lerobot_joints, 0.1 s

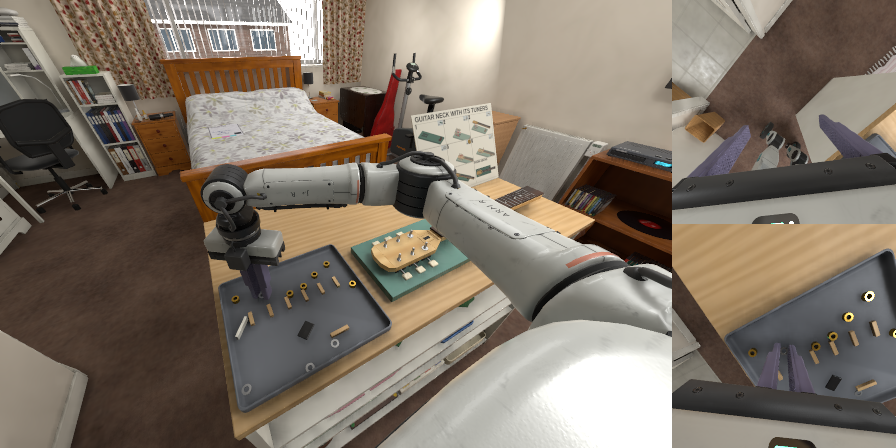R joints 85 22 -87 85 -95 91 104, 495 -77 27, 0 0 -100, -65 -76 0, 15. L joints 120 59 -102 99 -72 102 -92, 440 322 201, -1 0 -100, 74 -68 0, 128. Torso joints 365. Base. Camera 143 -46 466, 66 -42 -62, -54 -84 0
{"right_j1.pos": 84.8, "right_j2.pos": 21.6, "right_j3.pos": -87.0, "right_j4.pos": 85.4, "right_j5.pos": -94.8, "right_j6.pos": 90.8, "right_j7.pos": 104.1, "right_grip.pos": 11, "left_j1.pos": 120.0, "left_j2.pos": 59.0, "left_j3.pos": -101.7, "left_j4.pos": 99.0, "left_j5.pos": -72.4, "left_j6.pos": 101.7, "left_j7.pos": -92.2, "left_grip.pos": 100, "t1.pos": 365.0, "forward.pos": 0.0, "left.pos": 0.0, "turn_left.pos": 0.0}

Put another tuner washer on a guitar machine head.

{"right_j1.pos": 88.1, "right_j2.pos": 24.8, "right_j3.pos": -84.7, "right_j4.pos": 88.1, "right_j5.pos": -91.7, "right_j6.pos": 94.6, "right_j7.pos": 103.7, "right_grip.pos": 10, "left_j1.pos": 120.0, "left_j2.pos": 58.9, "left_j3.pos": -101.7, "left_j4.pos": 99.0, "left_j5.pos": -72.4, "left_j6.pos": 101.8, "left_j7.pos": -92.1, "left_grip.pos": 100, "t1.pos": 365.1, "forward.pos": 0.0, "left.pos": 0.0, "turn_left.pos": 0.0}
